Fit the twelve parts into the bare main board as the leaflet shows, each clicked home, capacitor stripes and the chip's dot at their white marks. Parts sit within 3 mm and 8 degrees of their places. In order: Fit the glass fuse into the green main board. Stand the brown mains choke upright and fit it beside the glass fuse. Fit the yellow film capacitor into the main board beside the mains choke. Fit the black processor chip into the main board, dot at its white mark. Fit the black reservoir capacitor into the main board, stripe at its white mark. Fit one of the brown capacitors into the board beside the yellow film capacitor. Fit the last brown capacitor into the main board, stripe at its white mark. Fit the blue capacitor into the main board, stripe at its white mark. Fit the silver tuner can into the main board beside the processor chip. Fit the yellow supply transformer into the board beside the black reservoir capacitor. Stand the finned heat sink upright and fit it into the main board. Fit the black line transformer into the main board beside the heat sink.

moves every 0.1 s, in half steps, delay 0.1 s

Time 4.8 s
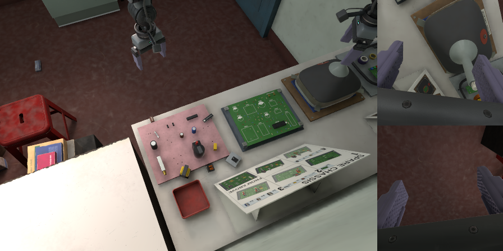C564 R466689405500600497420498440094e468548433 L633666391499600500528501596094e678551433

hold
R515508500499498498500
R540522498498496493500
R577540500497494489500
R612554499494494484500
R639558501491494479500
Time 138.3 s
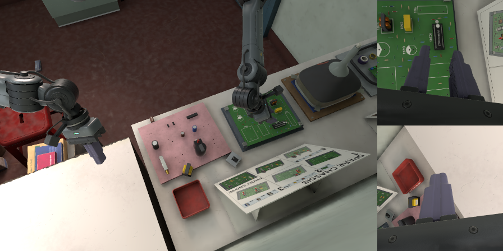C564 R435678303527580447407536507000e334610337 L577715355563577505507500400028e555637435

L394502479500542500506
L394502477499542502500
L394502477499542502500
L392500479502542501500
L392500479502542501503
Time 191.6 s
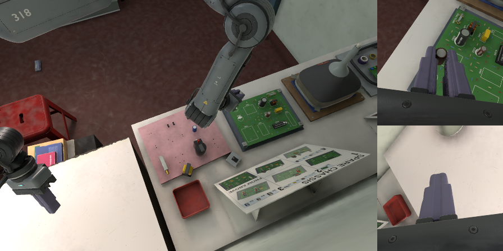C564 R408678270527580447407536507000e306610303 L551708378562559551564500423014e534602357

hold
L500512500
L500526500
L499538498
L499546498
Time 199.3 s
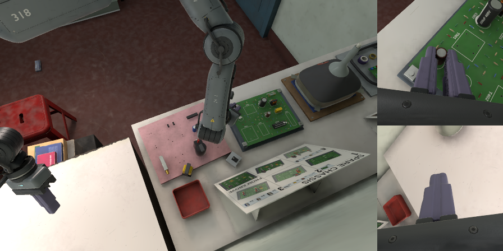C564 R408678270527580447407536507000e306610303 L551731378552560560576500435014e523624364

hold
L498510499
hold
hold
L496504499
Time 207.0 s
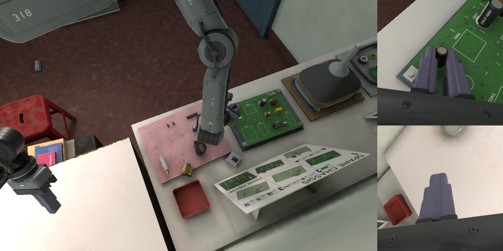C564 R409678270527580447407536507000e306610303 L551733378554557562575500434014e519627363

L489516495
L491510494e509490496
hold
hold
hold
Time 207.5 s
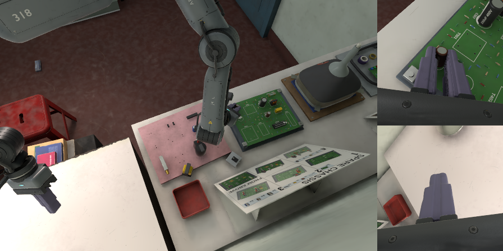C564 R409678270527580447407536507000e306610302 L551733378553558561575500434014e520626363

L489512495
L488516497
L486520496
L486524498
hold
L486522498
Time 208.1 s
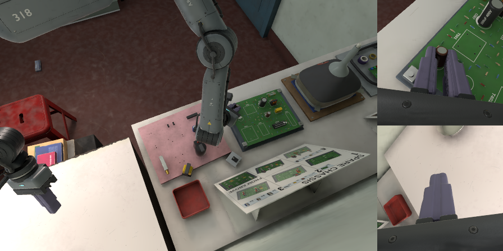C564 R409678270527580447407536507000e306610303 L552733378554557562575500434014e519627363

L489516495
L489510493
L491508494
hold
hold
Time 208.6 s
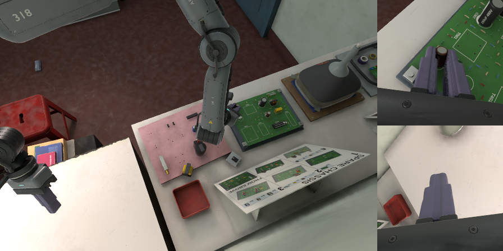C564 R409678270527580447407536507000e306610302 L552733378553558561575500434014e521626363

L495500496498500501500
L498494499500500500500
L502492501505506495500
L504496501510512492500
L499502502510516492500
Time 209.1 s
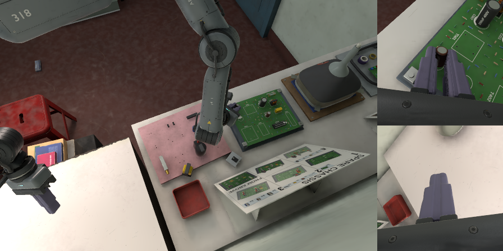C564 R409678270527580447407536507000e306610302 L552731378556556561573500432014e520626363

L498502501510516492500
L502500501510514492500
L500500500508512492500
L500500500506510493500
L500502500505508495500
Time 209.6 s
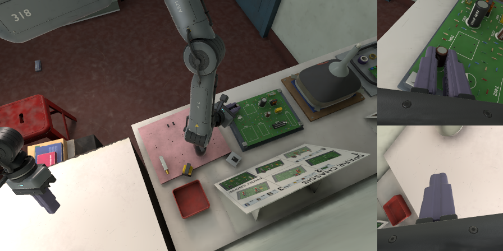C564 R408678270527580447407536507000e306610303 L551732378568546557564502423014e511632362

L500500500503506497500
L498500499501502498500
hold
hold
hold
L502502501
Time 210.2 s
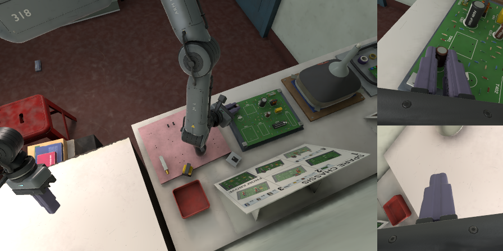C564 R408678270527580447407536507000e306610302 L551732378570544556562502421014e508634362

L502504501
L502504501
L500504500
L496506499
hold
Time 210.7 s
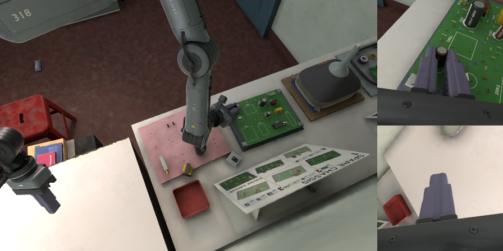C564 R409678270527580447407536507000e306610302 L552732378571543556562502421014e507634362

L498508499
L498510499e499506510
hold
hold
hold
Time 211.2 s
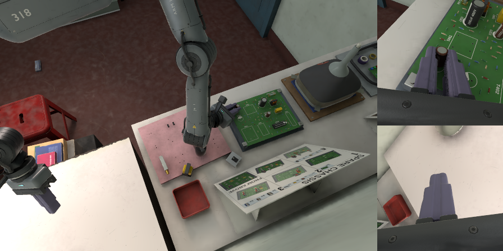C564 R409678270527580447407536507000e306610303 L552733378571543556561502421014e506636364

L496502499
L496498501e508488488
L496498501
hold
hold
L494502500
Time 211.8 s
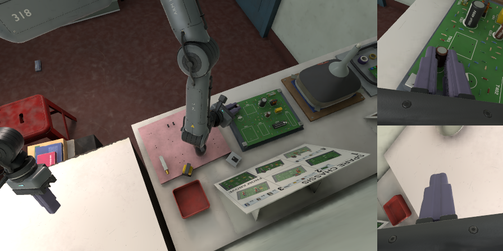C564 R409678270527580447407536507000e306610302 L552732378571543556561502421014e507634362

hold
hold
hold
L494502498
hold
L494500498
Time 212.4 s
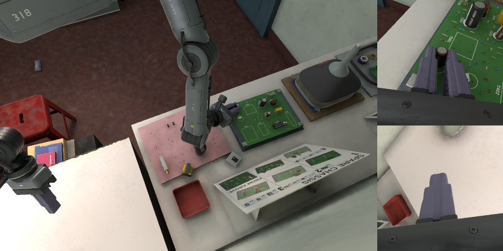C564 R409678270527580447407536507000e306610302 L552732379571543556561502421014e507634362

L495496496
L501490498e509486490
L506490500
hold
L500502500
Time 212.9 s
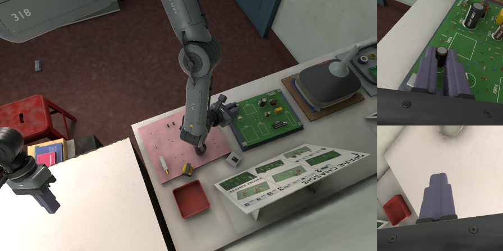C564 R409678270527580447407536507000e306610303 L551731378570544556562502421014e508632361

L500506500
L502508501
L502506501e497510510
L500504500
hold
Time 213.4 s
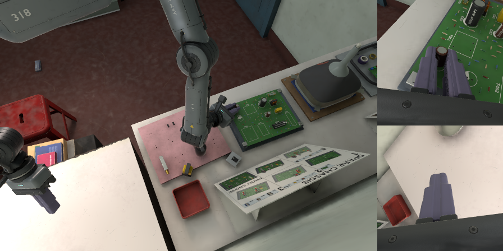C564 R408678270527580447407536507000e306610302 L551732378570544556562502421014e507634362

hold
L500502500
L500504500
L499504502
L499506502e500506508
Le502506509
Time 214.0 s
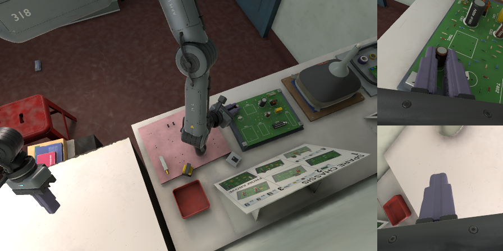C564 R408678270527580447407536507000e306610303 L552733378570543556562502421014e506635362

hold
hold
L498502499
L500496500e510484486
L499492502e511482484
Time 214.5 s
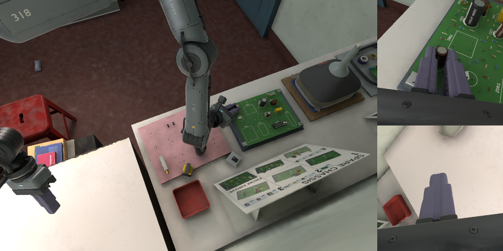C564 R409678270527580447407536507000e306610302 L551733378571543556561502421014e506635363

L501492502
L501498502
L499504502
L498506499
L500506500e497508510
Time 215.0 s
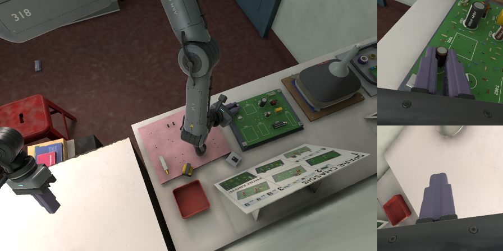C564 R408678270527580447407536507000e306610303 L552732378570544556562502421014e507633361

Le501508511
L502504501
L500506500
L498508499
hold
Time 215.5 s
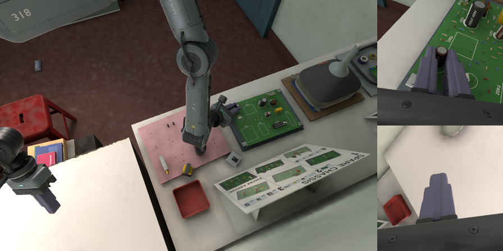C564 R409678270527580447407536507000e306610303 L552732378571543556562502421014e506635363

hold
hold
L497500497
L496494499e514484487
L496492499e512482485
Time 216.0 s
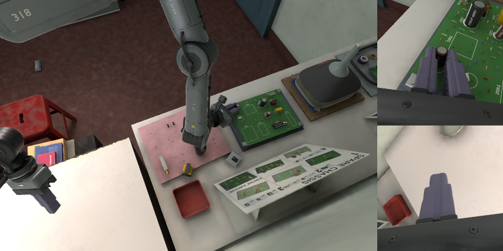C564 R409678270527580447407536507000e306610303 L552732378571543556561502421014e506635363

L498492499
hold
L499502502
L500506500
L500508500
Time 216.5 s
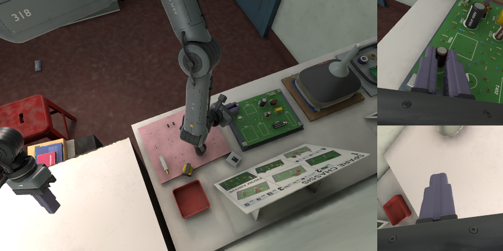C564 R408678270527580447407536507000e306610302 L551732378570544556562502421014e508633361

Le497508510
hold
hold
hold
hold
L501500498
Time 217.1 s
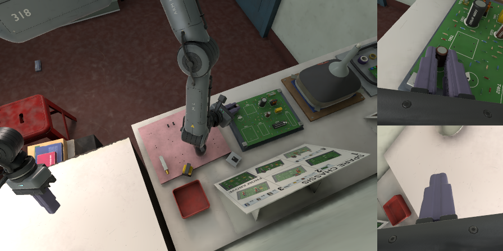C564 R408678270527580447407536507000e306610303 L551732378570544556562502421014e507634362

hold
hold
L500502500
L500504500
L500506500
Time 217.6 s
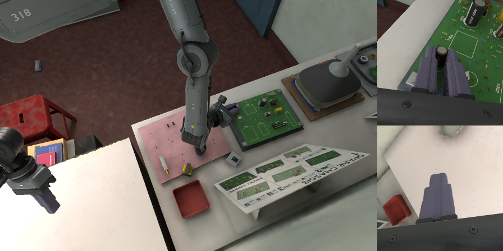C564 R408678270527580447407536507000e306610303 L552733378570544556562502421014e507634362

Le497508510
hold
hold
hold
hold
L499502502
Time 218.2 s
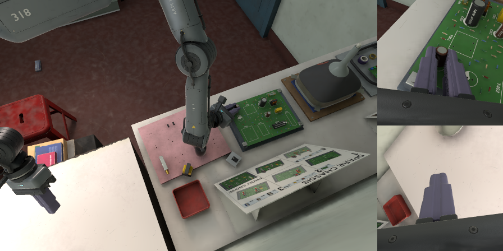C564 R408678270527580447407536507000e306610303 L551733378571543556562502421014e506635363

hold
hold
hold
L501502502
hold
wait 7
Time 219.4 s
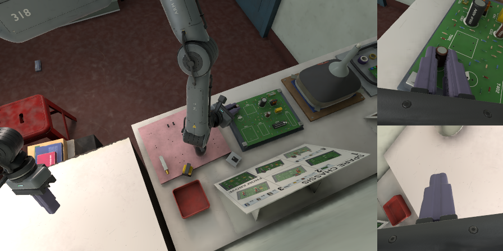C564 R408678270527580447407536507000e306610303 L552733378570544556562502421014e507635363

hold
L503502503
hold
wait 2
L500500500e505492491
L500494500e508488486
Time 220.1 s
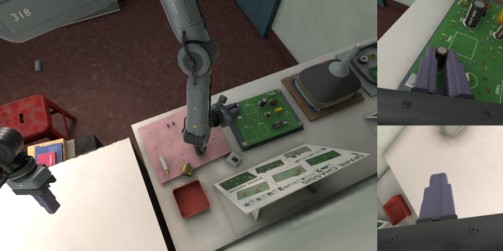C564 R408678270527580447407536507000e306610303 L552732378571543556562502421014e507635363

L498492499e507488489
L498492499e502492492
L498498499e498500499
L498504499
L500508500
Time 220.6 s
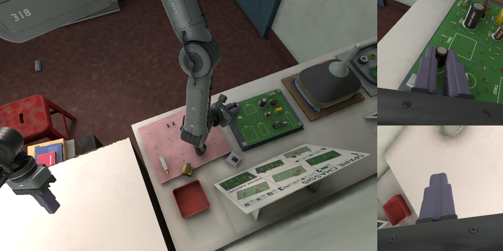C564 R408678270527580447407536507000e306610303 L551731378570544556562502421014e508632361

L500508500
hold
hold
hold
L500496500
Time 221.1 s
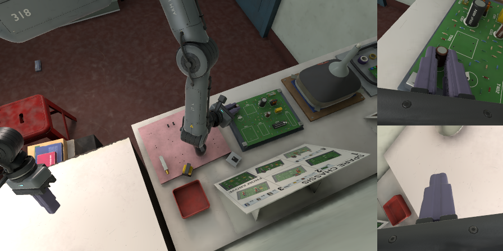C564 R409678270527580447407536507000e306610303 L552732378570544556562502421014e507634362

L498496499
L500494500
L502492501
L500498500
L498504499
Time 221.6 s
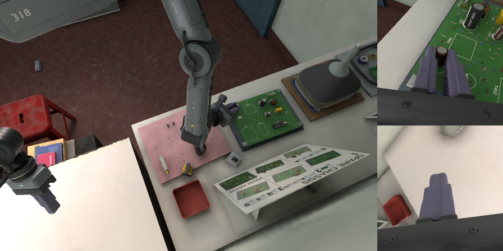C564 R408678270527580447407536507000e306610303 L552731378570544556562502421014e509632361

L498508499
L500508500
hold
hold
hold
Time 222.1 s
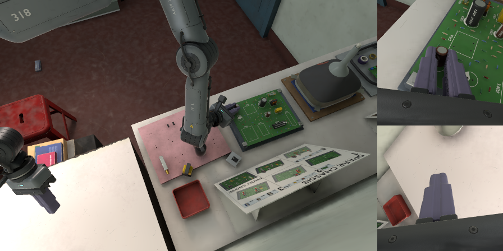C564 R408678270527580447407536507000e306610303 L551732378570544556562502421014e507634362

L500498500
L496496499
L500492500
L502492501
L499498502
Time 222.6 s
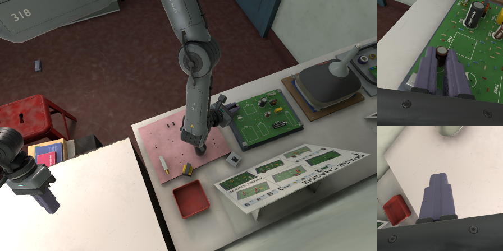C564 R408678270527580447407536507000e306610303 L551731378570544556561502421014e508633361

L500506500
L498508499
L498506499
hold
L502502501
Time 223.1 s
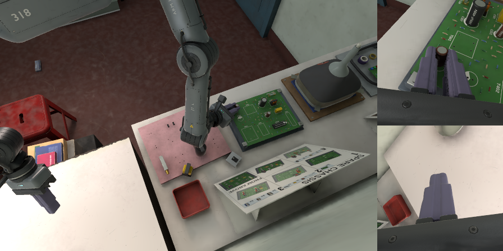C564 R408678270527580447407536507000e306610303 L551732378570544556562502421014e507634362

hold
L498502499
hold
L498502499
L498504499e500506506
L498506499e499508510
L498508499e498506508
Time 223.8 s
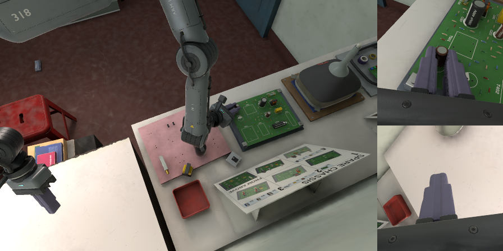C564 R409678270527580447407536507000e306610303 L552732378571543556561502421014e506634362

hold
hold
hold
L498506499498494501500
L496506499498490501500
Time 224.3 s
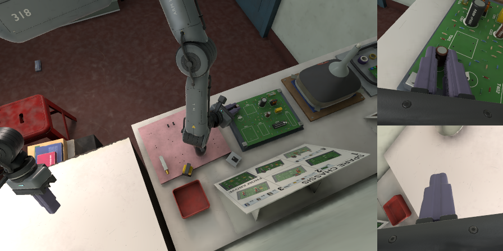C564 R409678270527580447407536507000e306610303 L552733378570543557562502421014e506635363

L496506499499490502500
hold
L496506499498504501500
L496506499498514501500
L497506497498518501500
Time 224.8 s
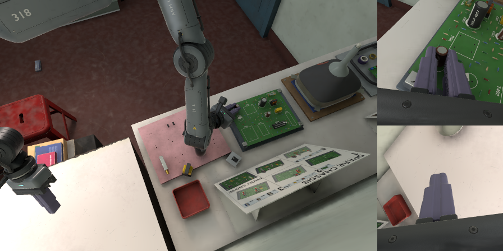C564 R409678270527580447407536507000e306610303 L552733378569543558564502423014e504636363

L494506498499516502500
L494506498
L494506498499498502500
L494506498498492501500
L492506498497490503500
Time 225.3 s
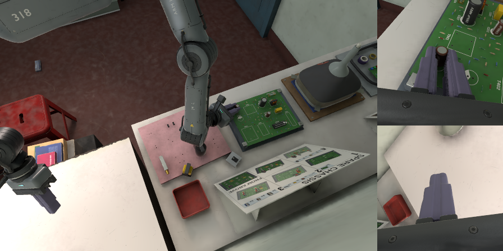C564 R409678270527580447407536507000e306610303 L552733378573542553558502418014e506635364

L492506498499492504500
hold
hold
hold
L492506498497494503500
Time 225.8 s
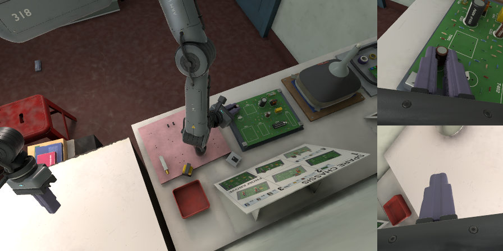C564 R409678270527580447407536507000e306610303 L552733378571543556561502421014e505636363

L493506496495492505500
L491508495495492505500
L491508495496494505500
L489508495496502505500
L489508493494510507500
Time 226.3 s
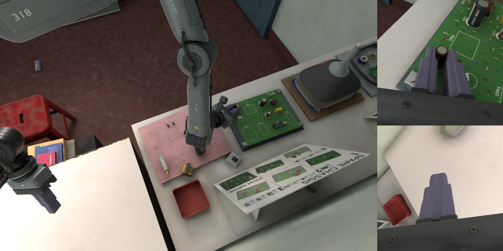C564 R409678270527580447407536507000e306610303 L552733378568545559565502424014e506635363

L489508493494512507500
L489508495496512507500
L487508494496506505500
L487508494496498507500
L486510492494494507500
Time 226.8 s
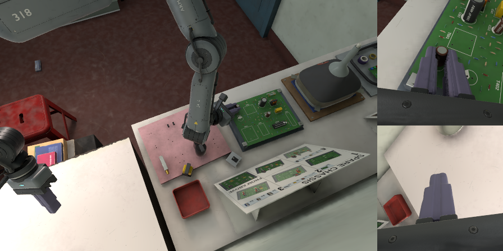C564 R409678270527580447407536507000e306610302 L552733378571548552558502418014e512632363

L486510492494492507500
hold
L484510491496498505500
hold
hold
L489508495500500500500
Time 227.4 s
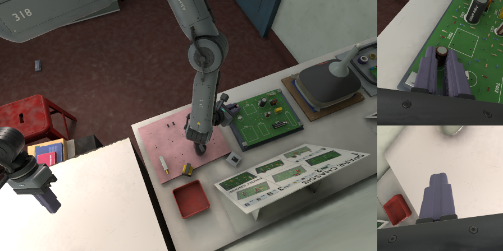C564 R409678270527580447407536507000e306610303 L552733378568549554561502421014e513631363

L493506496505500495500
L495506496506500493500
L494506498504500495500
L496506499501500496500
L495506496503498497500
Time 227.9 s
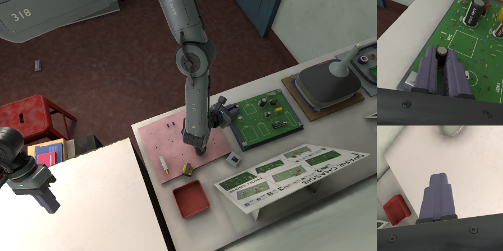C564 R409678270527580447407536507000e306610303 L552733378571542556561502421014e505636363

L495508496501494498500
L497508497498494499500
L496510499498504501500
L496510499497514503500
L496510499497506503500
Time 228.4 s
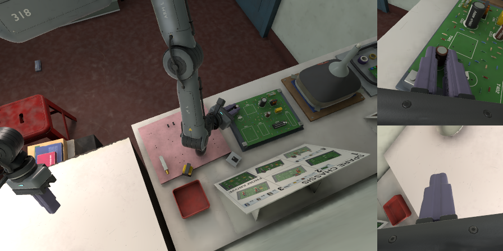C564 R409678270527580447407536507000e306610303 L551733378572539558562501422014e498639364

L496510499499494504500
hold
hold
hold
hold
